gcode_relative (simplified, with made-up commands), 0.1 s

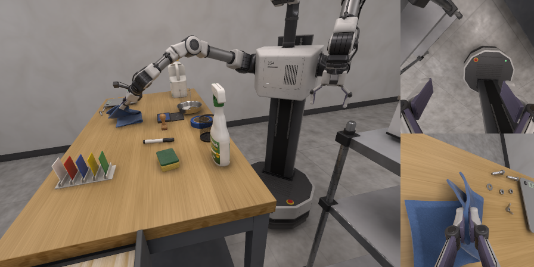R 696 -685 1006, 20 -74 -65, -61 -61 51, 5. L 432 247 1047, 0 0 -100, 0 -100 0, 96. Camera 1322 264 1339, -73 -52 -45, -55 83 -7

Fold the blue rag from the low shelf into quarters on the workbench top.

T1 G91 G1 X0.3 Y8.3 Z-5.7 A-0.7 B0.9 C-0.1 S0.0
T2 G91 G1 X0.1 Y0.0 Z0.0
